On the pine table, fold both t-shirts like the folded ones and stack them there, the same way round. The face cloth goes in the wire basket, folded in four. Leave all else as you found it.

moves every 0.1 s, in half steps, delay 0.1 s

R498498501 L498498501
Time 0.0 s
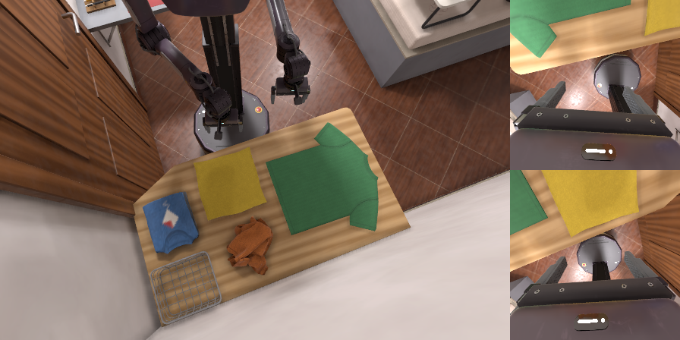C575 R469740353500600500400500496110e411695421 L531739383500600500400500496110e511683472

B503498502
B511494509
B521489517
R495502496 L495500496 B531483525
B539478531
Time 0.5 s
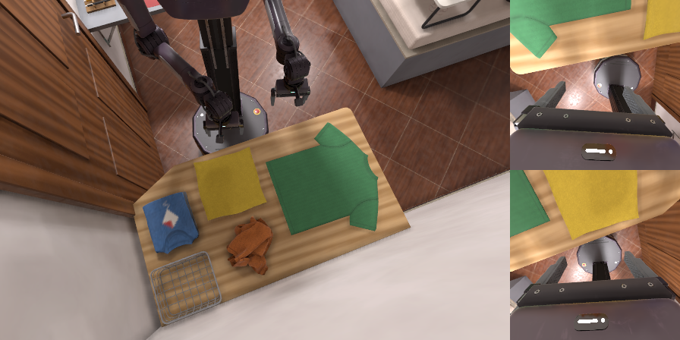C575 R470739348500600500400500493110e409695415 L531738381500600500400500492110e508683468

L496500493 B546475536
B551474540
B553473542
B553473542
B550474540
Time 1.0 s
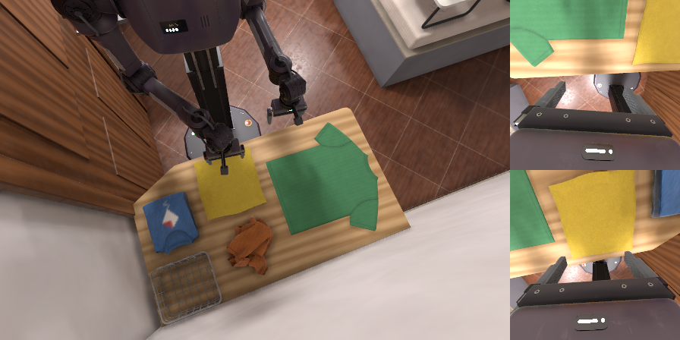C575 R472740321500600500402500478110e402695381 L527739362500600500403500478110e492683448

B546476537
B539479532
B531483525
B522488518
B511494509
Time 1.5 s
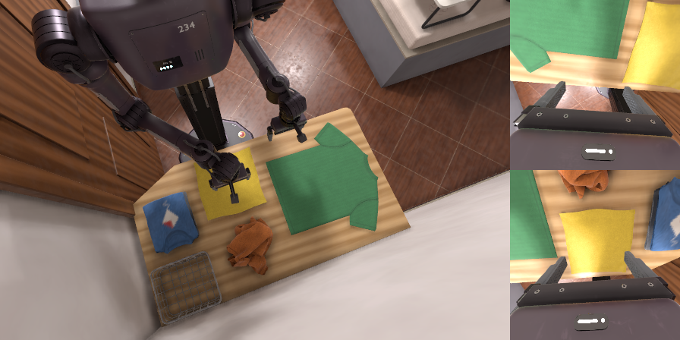C575 R477740300500600501406500466110e400695350 L526739348500600500406500466110e481683428

hold
hold
hold
hold
hold
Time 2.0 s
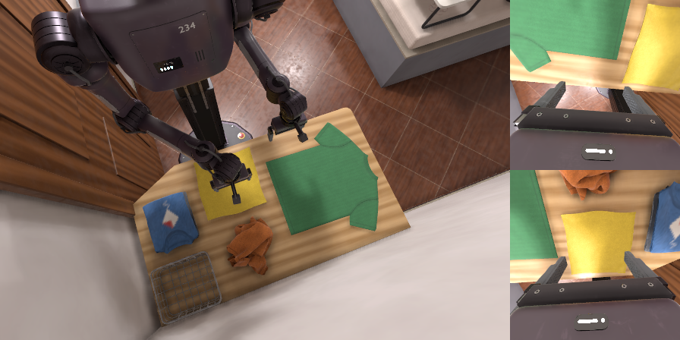C575 R478739300500600500406500465110e400695346 L527739349500600500406500465110e480683425

hold
hold
hold
hold
hold
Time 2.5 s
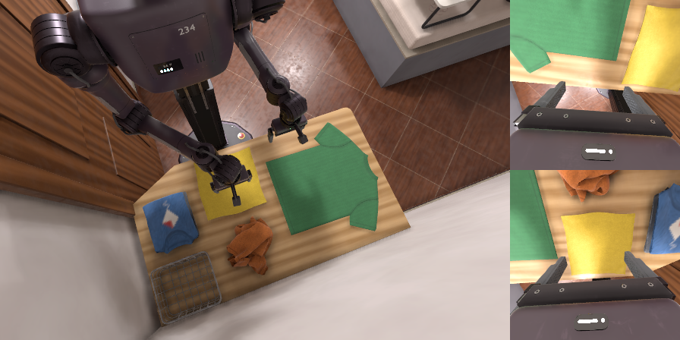C575 R478740299500600500406500465110e401695346 L527739347500600500406500465110e480683425

R498502501 L498502501
R499514498e502514499 L499514498e502516499
R499528498e502530499 L497528499e502532499
R498540501e500540500 L498540501e502540499
R499548503e500540500 L499548503e499540498
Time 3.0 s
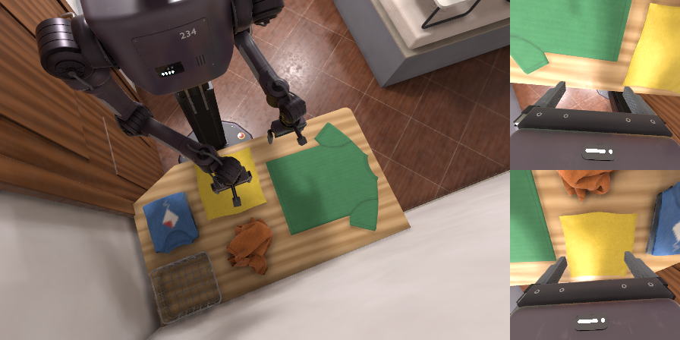C575 R478744299500600500406500465110e401698346 L527743347500600500406500465110e480686425

R497548502e500540500 L498548501e499540498
R497540502e500540500 L497540502e502540499
R498536501e500540500 L498536501e503542501
R498538501e502540499 L498538501e502542499
R498536501e502540499 L498536501e502542499
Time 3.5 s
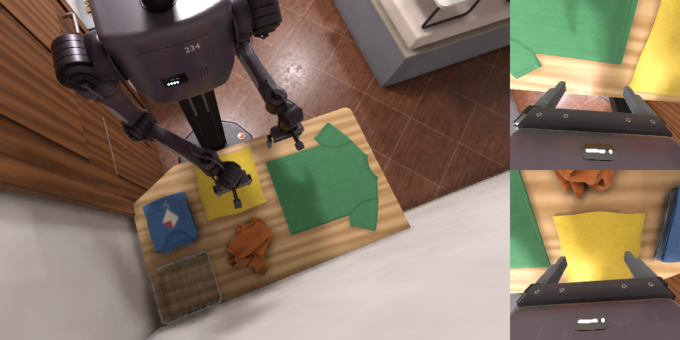C575 R478757299500600500406500465110e401709346 L527756348500600500406500465110e480698425

R498538501e501540502 L498538501e502542499
R498540501e501540502 L498540501e502542499
R498536501e502540499 L498536501e502540499
R498526501e502540499 L498526501e503540501
R498512501e502524499 Le503526501
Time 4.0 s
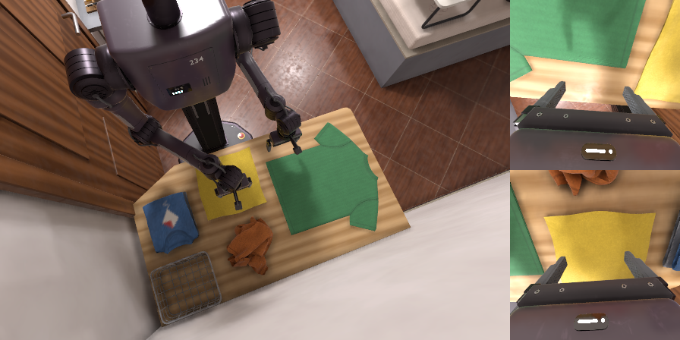C575 R478767299500600500406500465110e401721346 L527767347500600500406500465110e480709425

hold
hold
hold
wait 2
R498492501e500494500 L498494501e500494500
R498478501e500480500 L498480501e500480500
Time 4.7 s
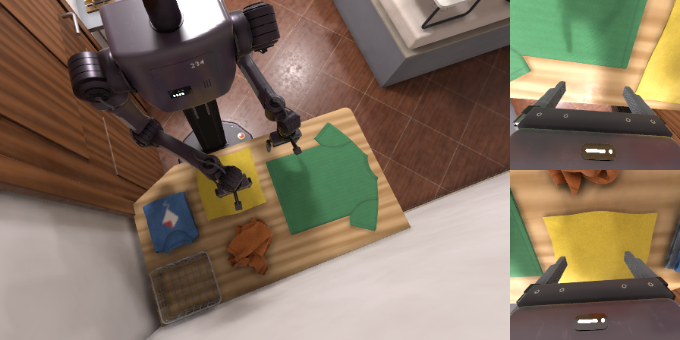C575 R478768299500600500406500465110e401724346 L527767348500600500406500465110e480712425

R498464501e500466500 L497464502e500466500
R498452501e502460499 L497452502e502460499
R497448502e502460499 L498448501e502460499
R498454501e502460499 L498454501e502462499
R498460501e502460499 L498460501e502462499
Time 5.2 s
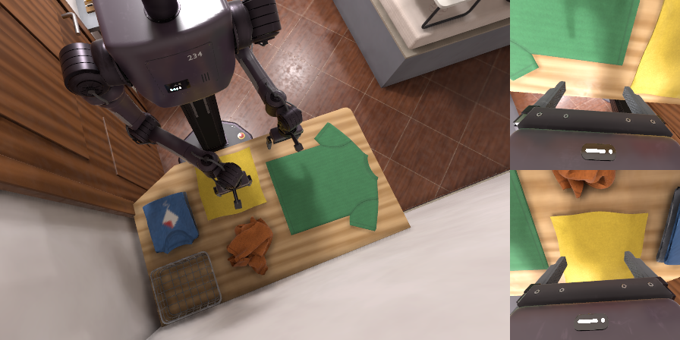C575 R478758300500600500406500465110e401715346 L527757348500600500406500465110e480703425

R498462501e500460500 L498462501e502462499
R498462501e500460500 L498462501e502462499
R498464501e500460500 L498464501e502462499
R498474501e500462500 L498474501e499462498
L498488501
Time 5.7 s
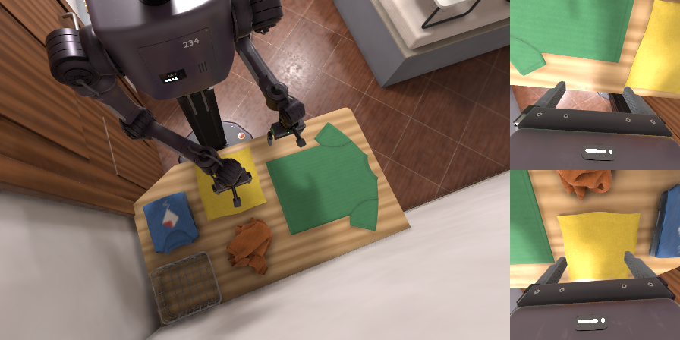C575 R478747299500600500406500465110e401704346 L527746348500600500406500465110e480692425

R497498502
hold
hold
hold
R488508511497500499460 L487506502497500499460
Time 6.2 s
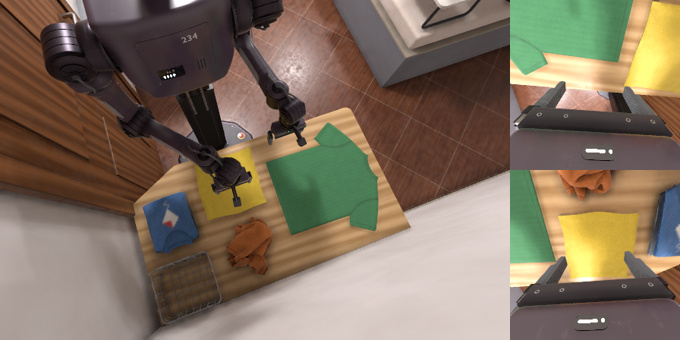C575 R478746299500600500406500465110e401701346 L527745347500600500406500465110e480690425

R476518518493500497460 L475516502493500497460
R464526529489502495460 L463528503491502497460
R455534537488502496500 L456534503488502496500
R452538539488502496500 L452538503485502496460
R453538538487502494460 L453540502485502496460
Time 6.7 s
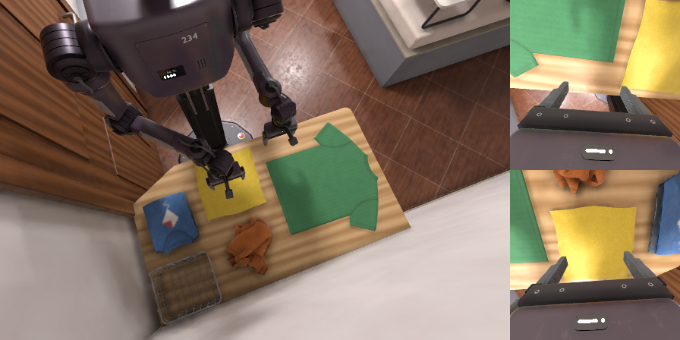C575 R471752305502600493406499466100e388702348 L520751348502600494406499466092e478685431

R454538540487500494460 L453540502487502494463
R456538539487500494469 L453538502487502494500
R456540539487502494500 L455538504485502496500
R456538539487502494500 L453538502485500496500
R454538540488502496500 L453538502487502494500
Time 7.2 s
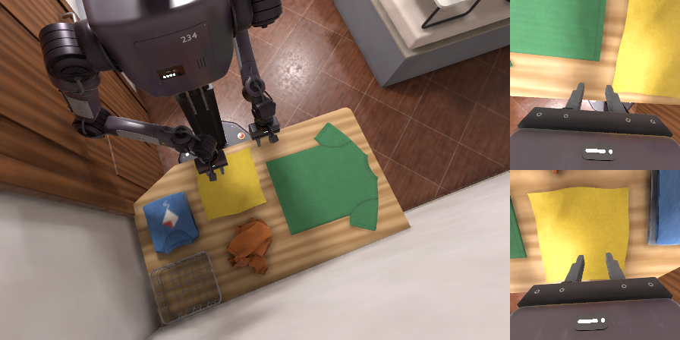C575 R459763316507598480405500468040e367696341 L508762348506598480405500468040e480678440

R497500499500502500500 L504492499503500501500
hold
hold
R498500497
hold
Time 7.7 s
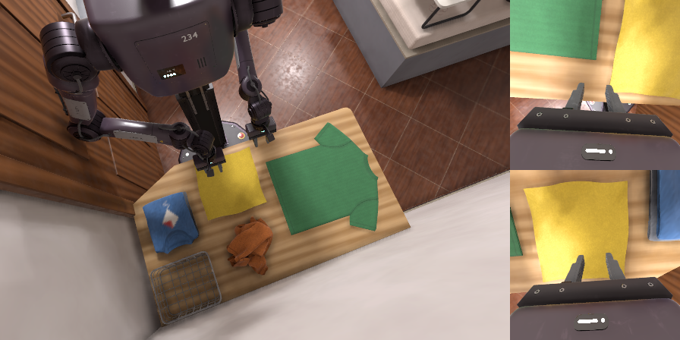C575 R458764318507597479405500468040e365695339 L506764348507597479405499468040e480677441

hold
Re503504512
Re507506522 L498498501
Re511508524
Re514508524
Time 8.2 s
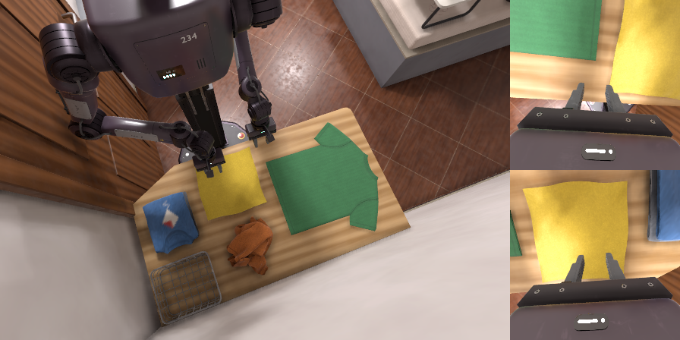C575 R457764317507598479405500468040e366696342 L506764348507598479405500468040e480677441

Re515508526
Re519508528
Re521508532
Re523508535
Re527506540
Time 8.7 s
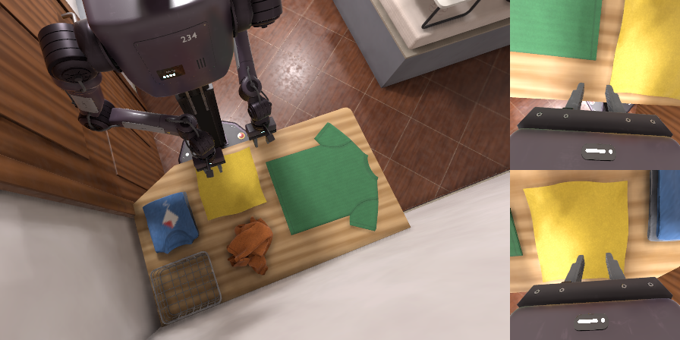C575 R458764317508598479405501468040e371698350 L506764348507598479405500468040e480677441

Re525506538
hold
hold
hold
hold
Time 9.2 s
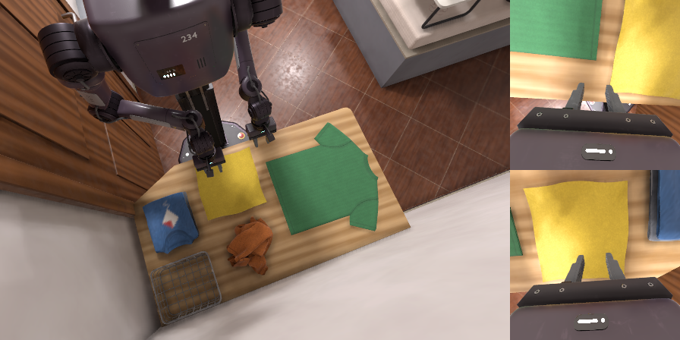C575 R458764318507597479405500468040e376699358 L506764348507597479405500467040e480677441

hold
R493506507 L491506501
R484514516497500499500 L484514501497500499500
R472524523496500498500 L475524502496502498500
R464530529496500498500 L466530503496502498500
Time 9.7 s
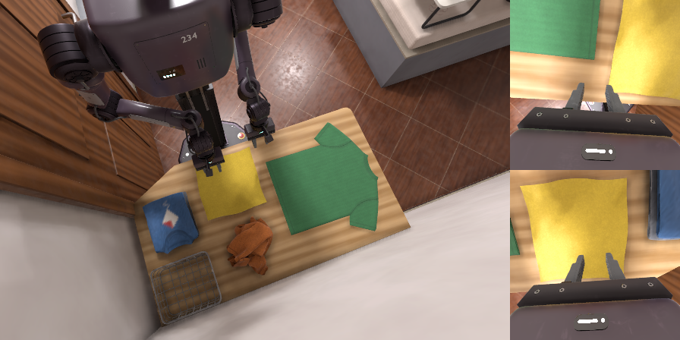C575 R456766319507597478405500468040e374699359 L504765348507597478405499468040e480677441

R462532530496502498500 L465532502494502499500
R464532529494502499500 L465532502494502499500
R462532530494500499500 L465532502496500498500
R462532530496500498500 L464534500496500498500
R464532529496502498500 L467534501494502499500
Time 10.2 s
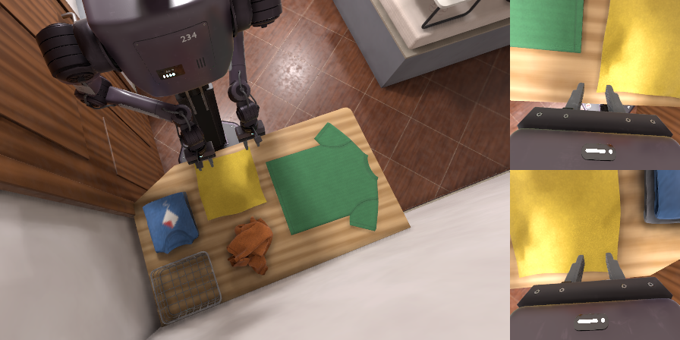C575 R446775327508596474405500469040e366693370 L495774349508596474405500469040e480678440

R466532528494502499500 L467532501494502499500
R472526523 L472524502
R479518516 L481518501
R489510509 L491510501
hold
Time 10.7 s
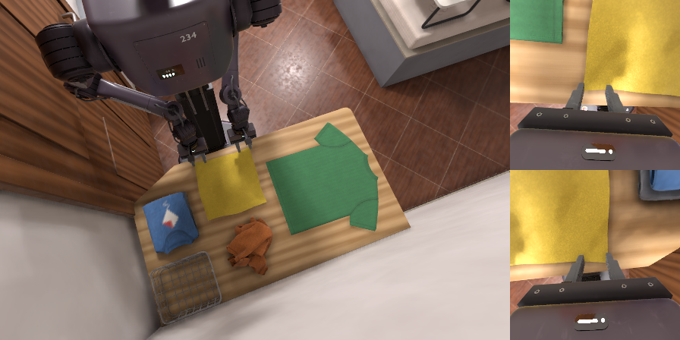C575 R438782333509595471405500470040e360689374 L487782349509595471405500470040e478679438

hold
hold
L500500500499500498500
R500500500
R501506497 L501506497
R504512495 L504512495
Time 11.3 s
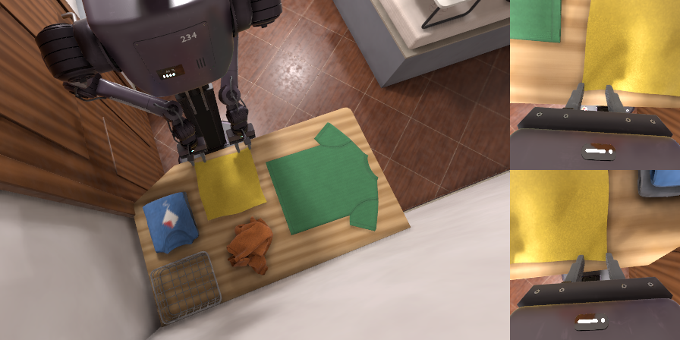C575 R437783334509595471405500470040e360689374 L487782349510595470405500470040e478679438

R507514496 L506514494
R505514497 L504514495
hold
hold
hold
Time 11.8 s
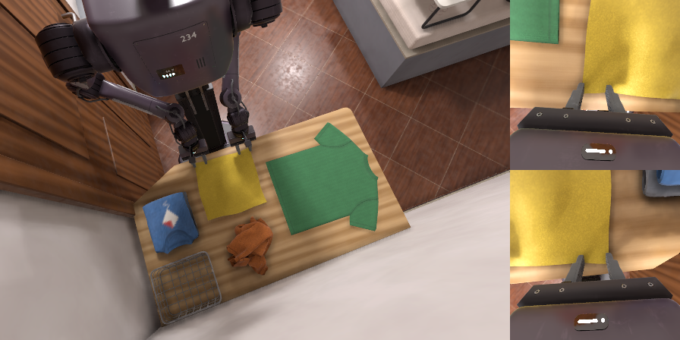C575 R438785333509595471405500470040e362690374 L487785347510595470405500470040e478681436

R500504500500500500500
hold
R501504502500500500497 L500504500501500502497
hold
R503504501 L499504498
R506504501500500500497 L496504498500500500508
R507504503 L493504497
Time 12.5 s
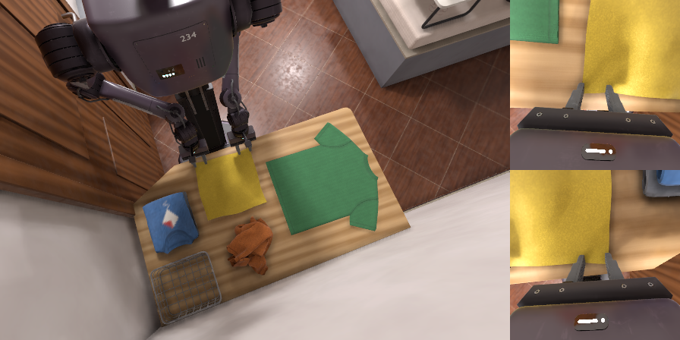C575 R439785333509595470405500470035e362690374 L487785347510595471405500470040e478681436

R507504503500500500497 L493504497
R507504503 L492504498499500503497
R507504503502498499497 L492504498
R508504504 L493504500
R505504504500500500497 L493504500500502500508
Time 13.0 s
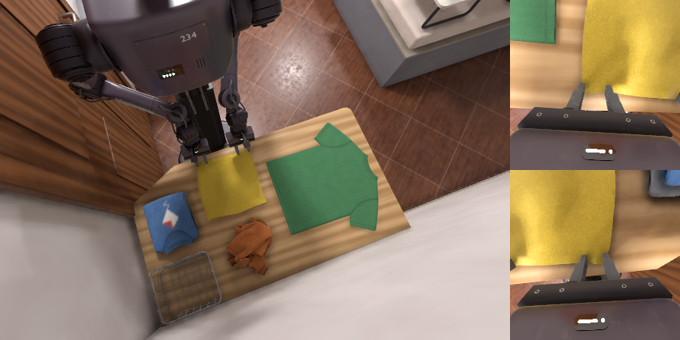C575 R440785333510595470405500470029e364691374 L486785347509595470405500470035e478681435

R504504502 L494504499500502500497
R503504501500500500497
hold
R501504502502500499497 L498504501
hold
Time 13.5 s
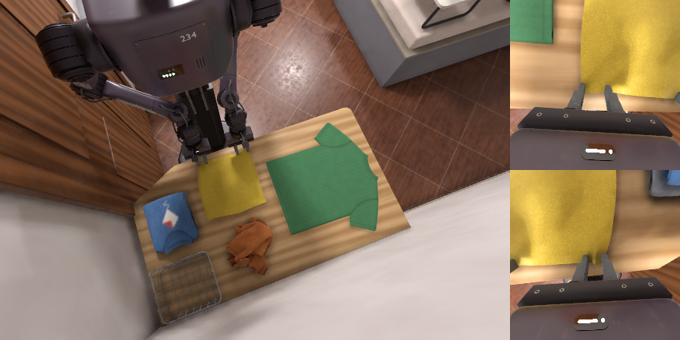C575 R441785333510595470405500470020e364691374 L485785346510595470405500470033e478681435

R501504502500500500497 L498504501501500502497
hold
R501504502501500502497 L499504503500500500497
hold
R500504500502498499497 L499504503501500502497
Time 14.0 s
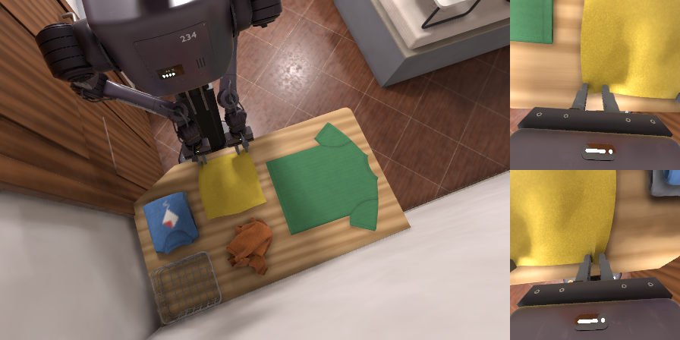C575 R441785333509595470405500470015e365691374 L485785346510595470405500470026e478681435

hold
R498504501500500500497 L500504500500500500497
hold
R500504500500500500497 L498504501500500500497
hold
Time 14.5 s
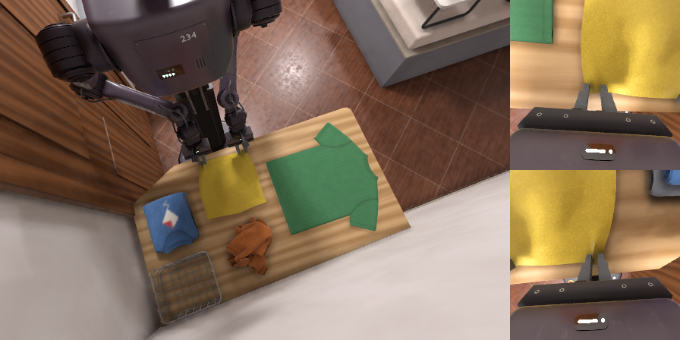C575 R441785333510595470405500470006e364691374 L485785346510595470405500470018e478681435

L501504502501500502497
R500504500500500500497 L501504502501500502492
hold
R498504501 L498504501500500500496
hold
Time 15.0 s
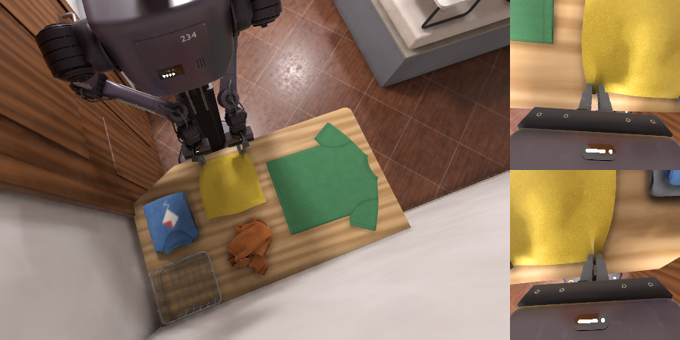C575 R441785334510595470405501470004e364691374 L485785346509595470405500470005e477681435

L501504502500500500497
R498504501501500502500
hold
hold
hold
L500504500e528510503
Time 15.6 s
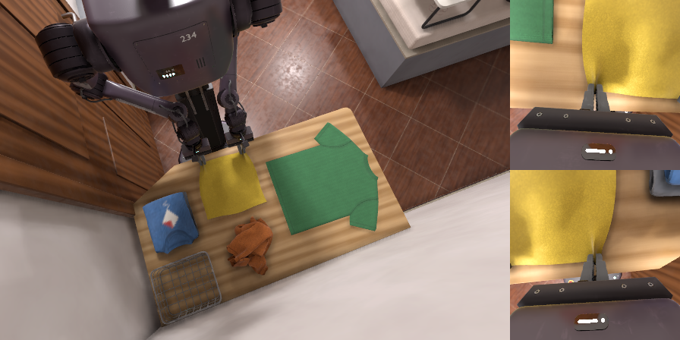C575 R441785334510595470405500470004e364691374 L485785346510595470405500470004e477681435

Le558516505
Le572516503
L501504502e574516499
Le573516495
Le572514488
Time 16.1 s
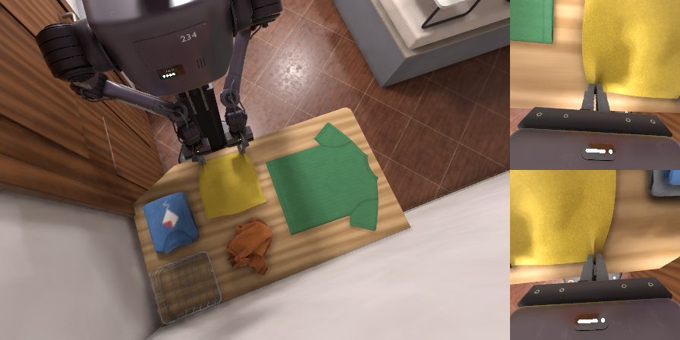C575 R441785334510595470405500470004e364691374 L485785346510595470405500470004e491685436

Le569512485
R500504500e497502488 Le555508485
Re488506467
Re484506451
Re483506446
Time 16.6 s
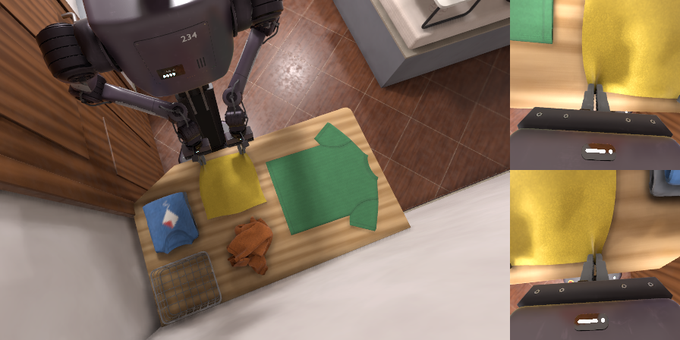C575 R441785334509595470405500470004e363692371 L485785346509595470405500470004e506687433

R498502501e485504452 L501502502503500501500
R497492499e488500472 L501492502
R499480498503500501500e489498488 L502480499503502501500
R501466494506500501500 L502468496504502502500
R502458489506500501500 L503458491506500501500
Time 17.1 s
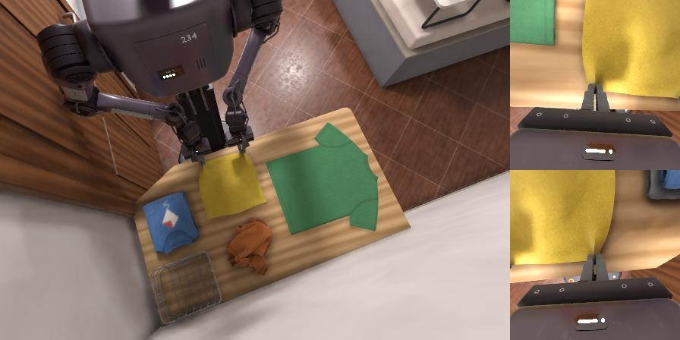C575 R441782333510596472405501469004e360693361 L485782346509595472405500470004e507687434

R504458485507500503500 L503456483506500501500
R506460479507500503500 L504458478507500503500
R506462472507500503500 L506462472508500502500
R502464467507500503500 L506464469508500502500
R504468463508500502500 L504468466508500502500e514516471
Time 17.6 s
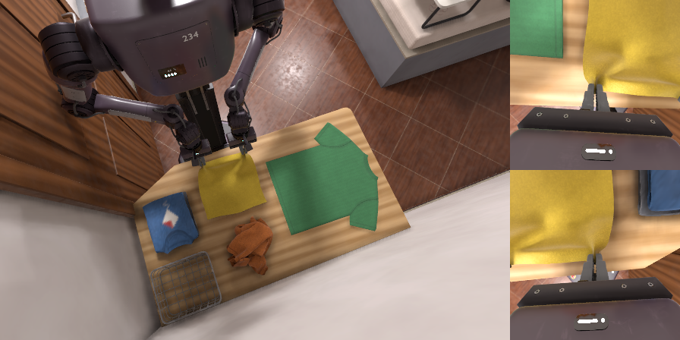C575 R444771328507597478405500469004e358692358 L487771341507597478405500470004e508688432

R506472462508500502500e511506491 L506470462508500502500e514518467
R509474463507500503500e517508493 L508472461508500502500
R509476460507500503500e527512504 L509476463508500502500
R509480460509502503500e533514514 L509480460508500502500
R512484461509502503500 L514484460508500504500
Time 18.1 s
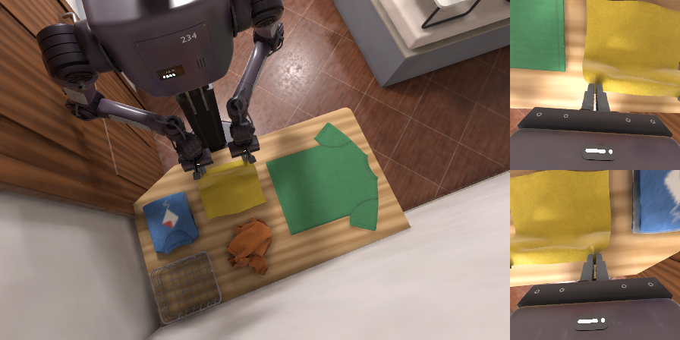C575 R446764317505599486405500469004e362694358 L489763330505599485405500470004e510693423

R514486460508500502500 L513486458508500504500
R513490458508500502500 L513490458508500502500
R512494456508500504500 L513494458508500502500
R512498456508500504500 L512498456509500503500
R512502456509500503500 L512502456509500503500
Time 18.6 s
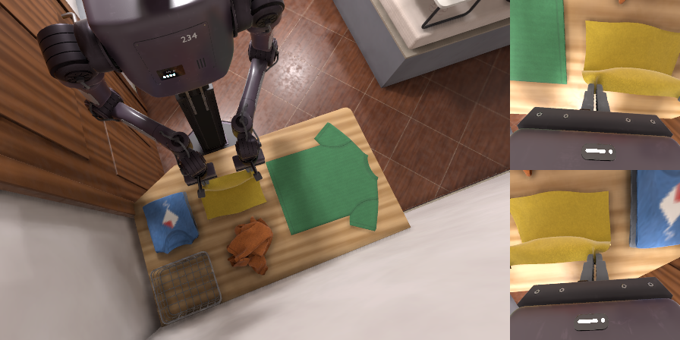C575 R450761305502600494405500469004e375698360 L493761318502600494405500470004e505698411

R513504458509500503500 L513504458509500503500
R513506458509500503500 L513508458509500503500
R511512459509500503500 L513512458509500503500
R511518462509500503500 L512516461509500503500
R511520462509500503500 L512520463511500502500
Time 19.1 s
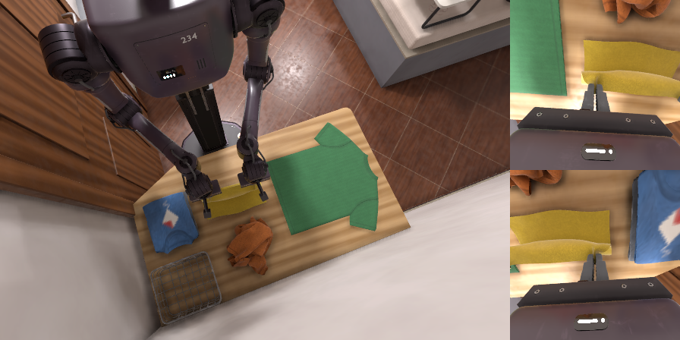C575 R453764293499600504405500470004e390701355 L497763306499600504405500470004e500702394

R510524465511502502500 L508524466511500502500
R509530470512502504500 L508528468511500505500
R508534473512500504500 L508534473511500505500
R506536477512500504500 L506538477512500504500
R505540482512500504500 L505540482512500504500
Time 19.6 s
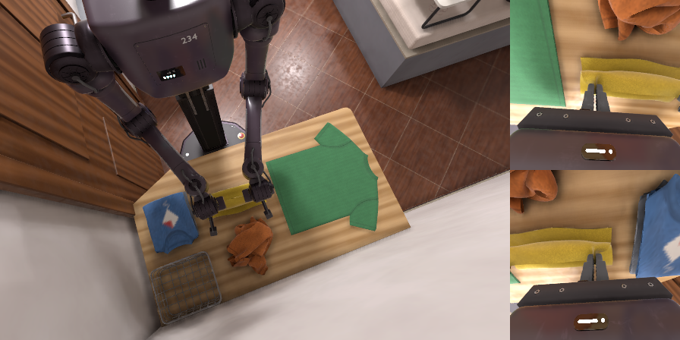C575 R456772284495599516405500470004e403701346 L500772296495599515405500470004e497701378

R502540489509500503500 L503538491512500504500
R502532496508500502500 L502532496509500503500
R500520500507500503500 L500522500506500501500
R499508503 L498510501
R498502501500500500500 L499500503500500500500
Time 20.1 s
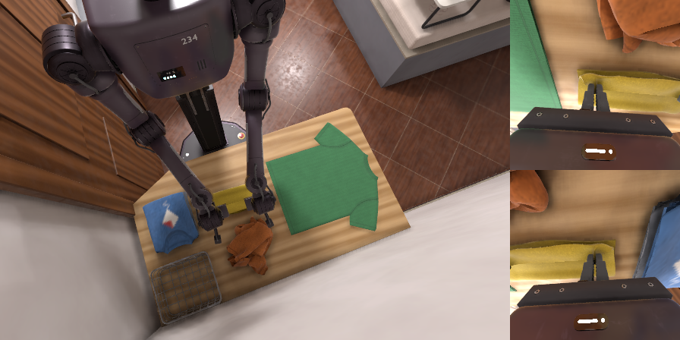C575 R457781281492597525405500470004e411699338 L500781294492597525405500470004e496698366

L499498503
hold
hold
L500498500
R499498503
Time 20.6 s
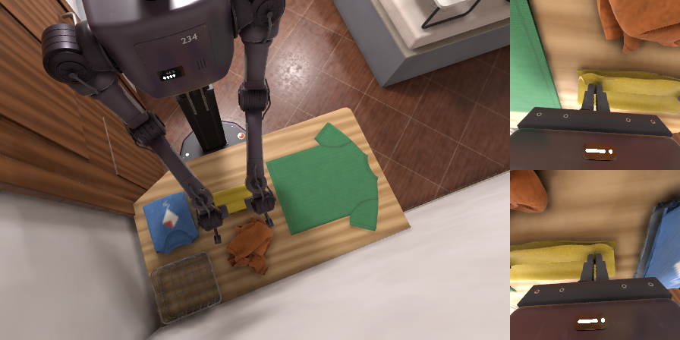C575 R457781281492597525405500470004e412699338 L500781294492597525405500470004e496698365

L499496503
R497498502
hold
hold
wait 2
R499498503 Le507500500
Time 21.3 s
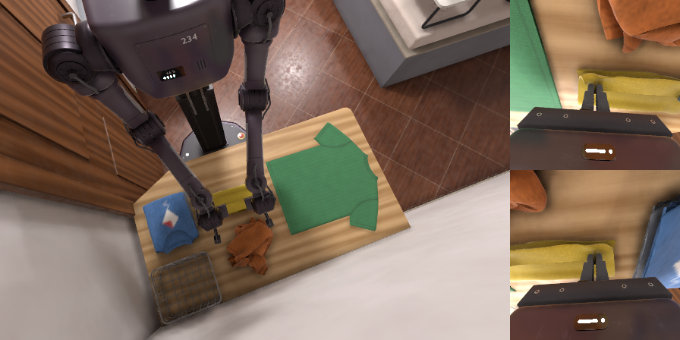C575 R457781281492597525405500470004e411699338 L500781294492597525405500470004e496698366

hold
Le512500499
hold
Le514498493
hold
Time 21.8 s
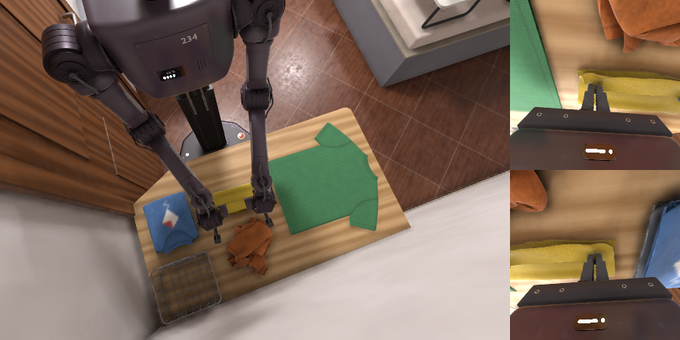C575 R457781281492597525405500470004e411699338 L500781294493597525405500470004e498698367

Le516496487
Le517494482
Le518494481
Le519492478
Le519490475
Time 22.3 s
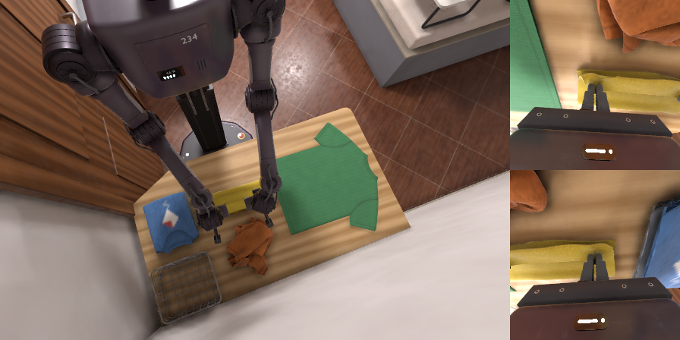C575 R457781281492597525405500470004e411699338 L500781294493597524405500470004e502698364

Le521488474
Le522486471
Le525484469
Le527482468
Le527480465
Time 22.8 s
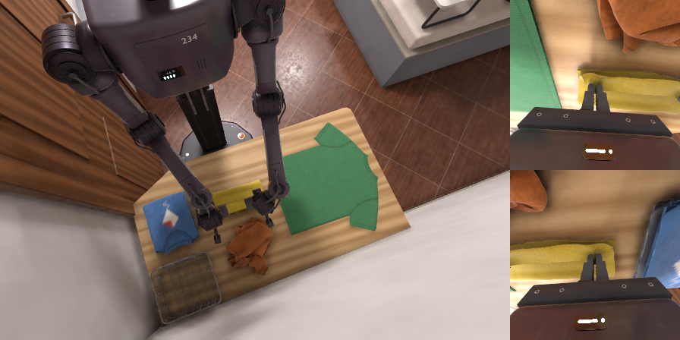C575 R457781281492597525405500470004e411699338 L500781294493597524405500470004e508695359

Le527478465
Le527476465
Le526474466
Le524474467
Le521474467
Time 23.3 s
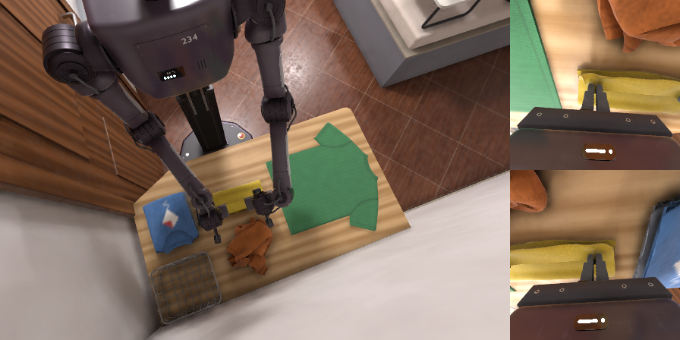C575 R457781281492597525405500470004e411699338 L500781294493597524405500470004e516690351

Le518474469
Le514476474
hold
Re494500492
hold
